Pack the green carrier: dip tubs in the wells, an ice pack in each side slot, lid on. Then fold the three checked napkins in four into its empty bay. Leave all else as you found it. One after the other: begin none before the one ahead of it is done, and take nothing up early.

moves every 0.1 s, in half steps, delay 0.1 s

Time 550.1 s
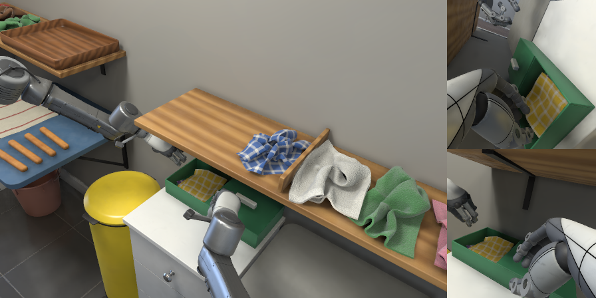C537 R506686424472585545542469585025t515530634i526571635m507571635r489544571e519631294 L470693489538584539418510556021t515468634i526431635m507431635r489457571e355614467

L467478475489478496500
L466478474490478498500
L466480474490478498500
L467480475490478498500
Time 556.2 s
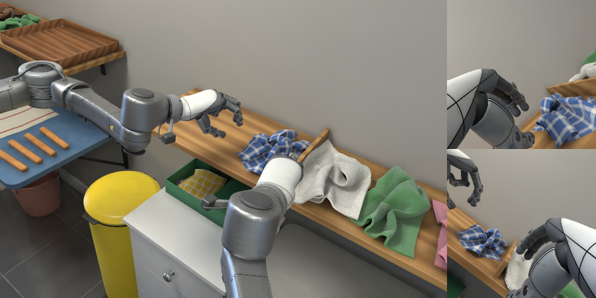C537 R538621382526582551538442572059t512513634i526589635m507588635r489544571e510587249 L513619432557577529432564465033t515474634i526425635m507424635r489457571e390610454

hold
hold
R496498501 L494498502
hold
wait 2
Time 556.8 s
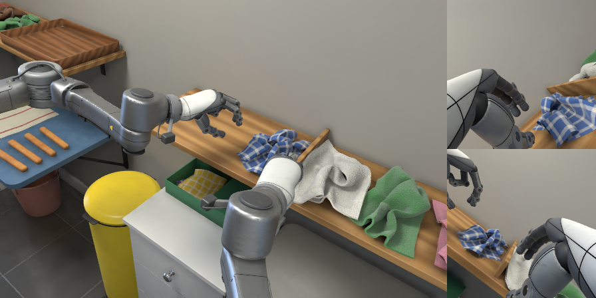C537 R538621382526582551538443572059t512513634i526589635m507588635r489544571e510587250 L512619433557577529432564465033t515474634i526425635m507424635r489457571e390610455

L500500500
L506502501
L511508501
L518514500500500503500
L521516501
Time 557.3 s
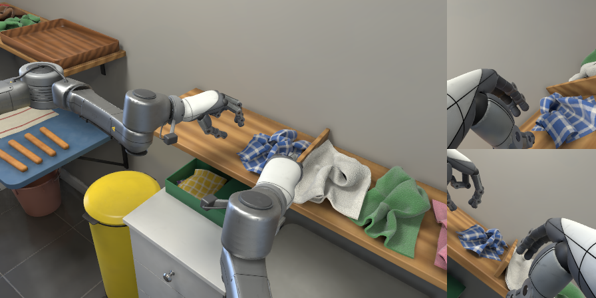C537 R538621382526582551538443572059t512513634i526589635m507588635r489544571e510587250 L515621433557577529432564465033t515474634i526425635m507424635r489457571e392611453

L521514501498500501500
L520516502
L521516504498500501500
L521516501
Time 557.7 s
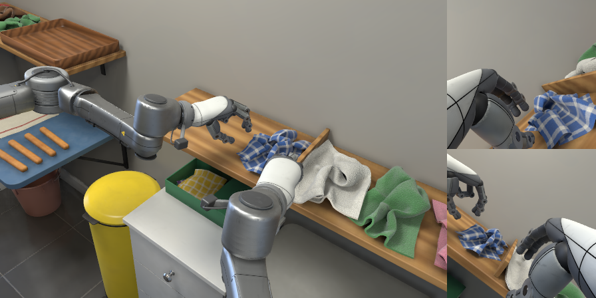C537 R538622382526582551538443572059t512513634i526589635m507588635r489544571e510587250 L520625433556578528431563464033t515474634i526425635m507424635r489457571e396613450

L520516502
L514518501500498500500e515506487
L509518498
L504516499500500500500
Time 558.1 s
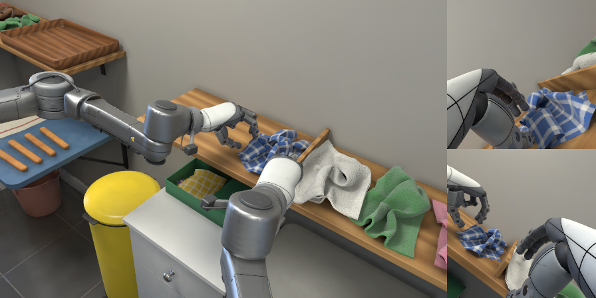C537 R538622382526582551538443572059t512513634i526589635m507588635r489544571e510587250 L524629434555579529430562464033t515474634i526425635m507424635r489457571e398614448

L502514499
L499508498
L497504500
L497502500
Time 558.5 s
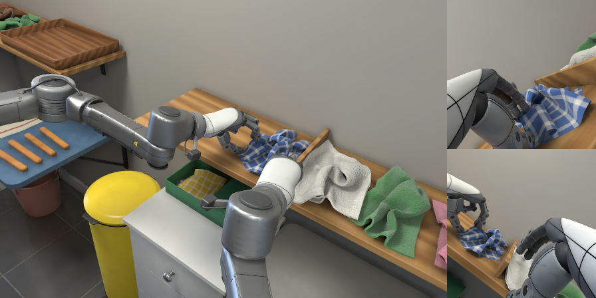C537 R538622382526582551538443572059t512513634i526589635m507588635r489544571e510587250 L525632433555579528430562464033t515474634i526425635m507424635r489457571e399616448

hold
Lt500501500
hold
Lt500502500
L496498501
L491498502
L488498504t499503501
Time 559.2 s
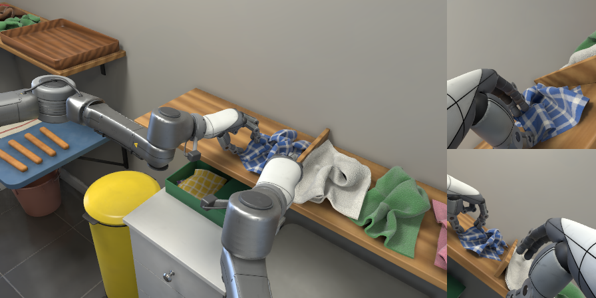C537 R538622382526582551538443572059t512513634i526589635m507588635r489544571e510587250 L525632433555579528430562464032t515473634i526425635m507424635r489457571e398616448

L484498508
L478498511
L473500512500498500500
L472500513
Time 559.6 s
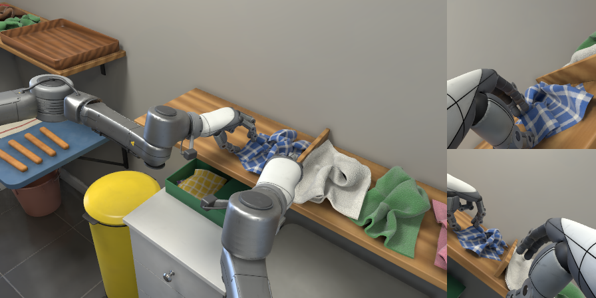C537 R538621382526582551538442572059t512513634i526589635m507588635r489544571e510587250 L522632435555579528430562464033t515473634i526425635m507424635r489457571e395617450

L470500514t499504500e479498515
L470500517
L470498514
L469500515500498500500
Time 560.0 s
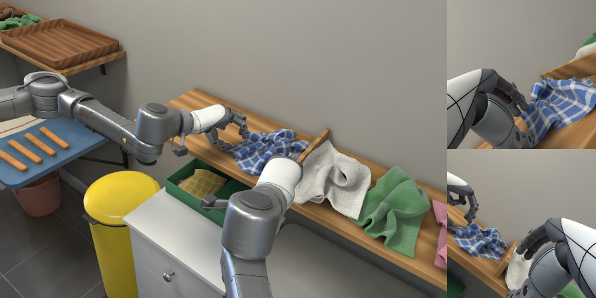C537 R538621382526582551538442572059t512513634i526589635m507588635r489544571e510587250 L515632439555579529431562463033t515474634i526425635m507424635r489457571e390616454

L469500515
L470500517t499504501
L470498514500498500500
L469500515e479496512
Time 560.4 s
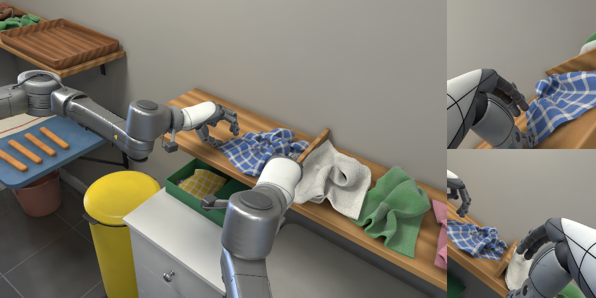C537 R538621382526582551538442572059t512513634i526589635m507588635r489544571e510587250 L510632441555579529431562463033t515473634i526425635m507424635r489457571e385617457

L469500515
L469500515t499505501
L471500516
L475500513500498500500
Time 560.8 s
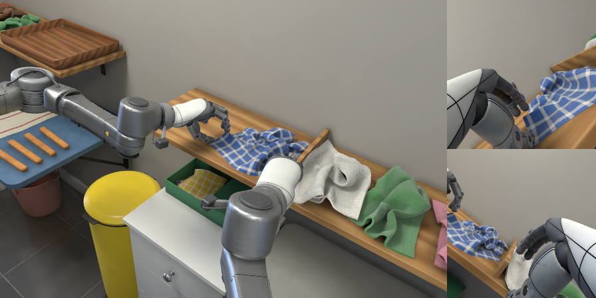C537 R538621382526582551538442572059t512513634i526589635m507588635r489544571e510587250 L504632444554579530431562462032t515473634i526425635m507424635r489457571e379617459

L478500511
L485500507t499506500
L489500506
Lt499506500
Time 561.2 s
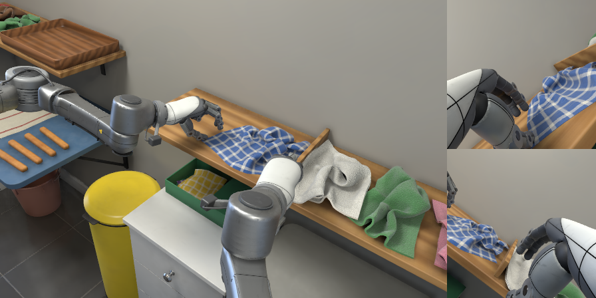C537 R538621382526582551538442572059t512513634i526589635m507588635r489544571e510587250 L501632446554579530432562461033t515474634i526425635m507424635r489457571e376617461

hold
Lt499506501
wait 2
R496498501 L496500501
R494498502 L493500501
R491498502502500499500 L490500503500498500500
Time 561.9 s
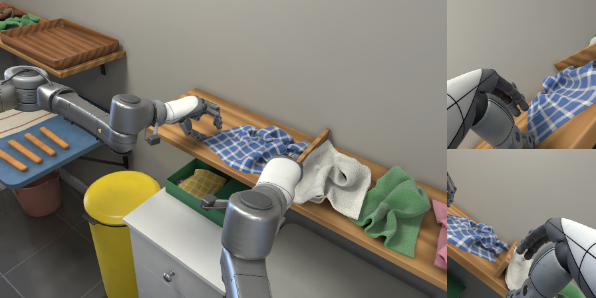C537 R538622382526582551538442572059t512513634i526589635m507588635r489544571e511587250 L500632447554579530432562461034t514474634i526425635m507424635r489457571e375617461

R488498504 L484500505
R485500507503502497500 L479502506500498500500
R484500508505502496500 L475502507500496500500e487494506
R482500510 L472500510e482496507
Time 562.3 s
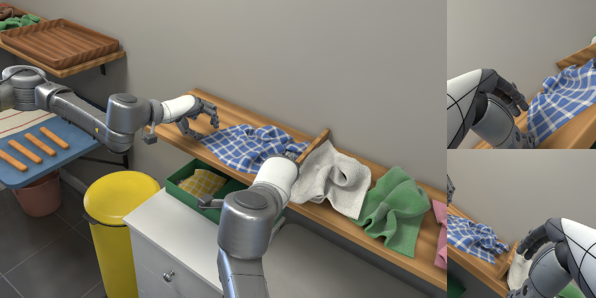C537 R536622383528581552538441571059t512513634i526589635m507588635r489544571e511589251 L497632448553579531432562460033t515474634i526425635m507424635r489457571e373617462

R482500510503502497500 L469500510500496500500e478500508
R480502511505502496500 L468500511500496500500
R480502511506502498500 L466500509500496500500
R480502511506500498500 L468500508500494500500
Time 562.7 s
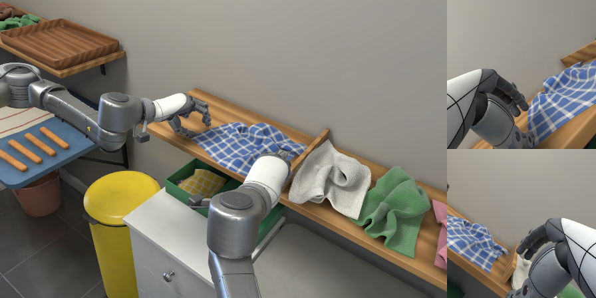C537 R532622385530578554538438569059t512513634i526589635m507588635r489544571e513591252 L491632450553579532433562458033t514474634i526425635m507424635r489457571e368616464

R479500509505500496500 L468502508
R479502509505502496500 L468502508500496500500
R480502511 L467502507500496500500
R480502511503502497500 L467500507501496502500
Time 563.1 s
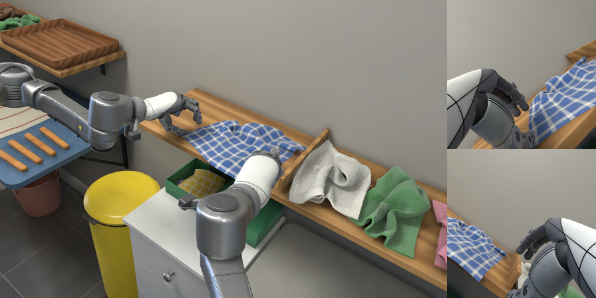C537 R529623387532576557537435566059t512513634i526589635m507588635r489544571e514595255 L485632451552579534435562456033t515474634i526425635m507424635r489457571e363617465

R480500511506502498500e508512516 L468500505501496502500e483496504
R479502509506502498500 L468502505500496500500e478498505
R479500509505502496500 L467502504500496500500e480502504
R480502511 L465502505500496500500e480498504
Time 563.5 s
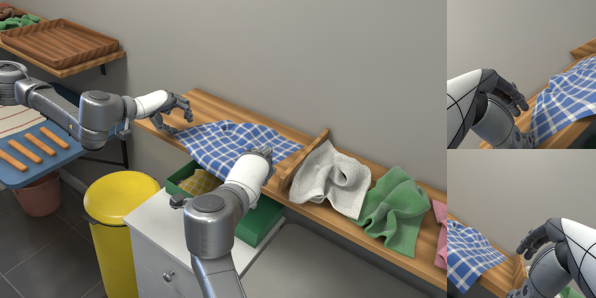C537 R525623390534573559537432563059t512513634i526589635m507588635r489544571e516597258 L479632453550579535436562454033t515474634i526425635m507424635r489457571e358617466

R482502510503500497500 L468500505500496500500e480500504
R485500507503500497500 L473500504500496500500e486504501
R487500506 L477502503e486504501
R491498505502500499500 L483502501500498500500e493498501
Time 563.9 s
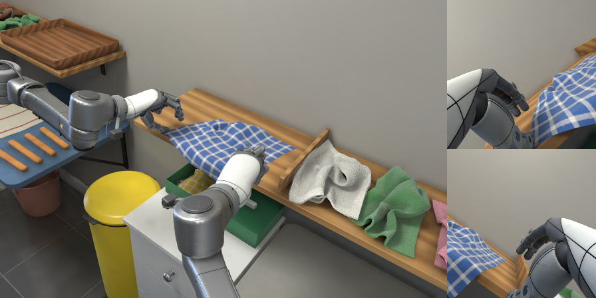C537 R523624392536571560536430562059t512513634i526589635m507588635r489544571e517599260 L473632453549579537437562453033t514474634i526425635m507424635r489457571e354617467

L488500502e497500500
Lt499507501
L496502501
hold
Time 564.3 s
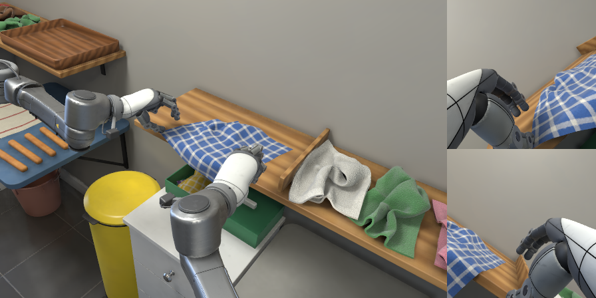C537 R522624392536571561536429561059t512513634i526589635m507588635r489544571e517600260 L471632454549579537437562452033t515474634i526425635m507424635r489457571e353616467

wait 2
R496500501502502499500t500499500i500501500m500501500 L498496501t499509500i500498500m500498500
R494504502503502497500t499496500i500504500m500505500 L498492501t498513500i500495500m500495500
R491508505505502496500t499492500i500508500m500508500 L497488500t497516499i500492500m500492500
R488512507506504495500t499492500i500508500m500508500 L496486498t497518499i500490500m500490500
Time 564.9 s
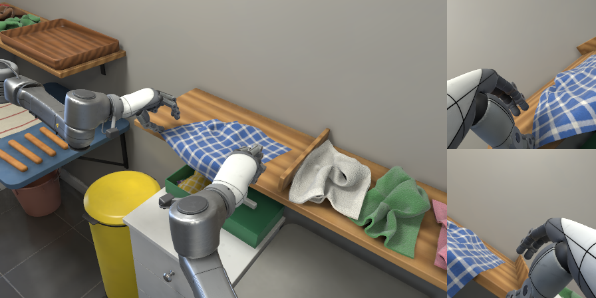C537 R522625392537570562536428560065t512511634i526591635m507591635r489544571e517602261 L471631454549579537437561452043t514480634i526421635m507421635r489457571e353616467

R486518509509504495500 L491488495503500497500t497519498i500489500m500489500
R485520510511504494500 L487494490503500495500t498516499
R486520511509504492500 L479498484505500491500t499504500
R483520511509504492500 L475496479507502489500t501493501
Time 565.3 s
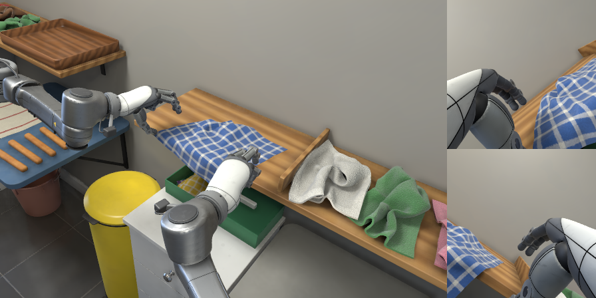C537 R520628395542564565534423554078t511504634i526598635m507598635r489544571e518611265 L470629452551577538439564453076t510501633i526409635m507409635r489457571e352617467

R483520511509506492500 L473496476510502490500t502490501e484516500
R485520510511506494500 L473500476511502488500t501492501e486518499
R488520510509504495500 L475506476511502486500e486530496
R486522511508504494500 L478514479512502483500e488540492
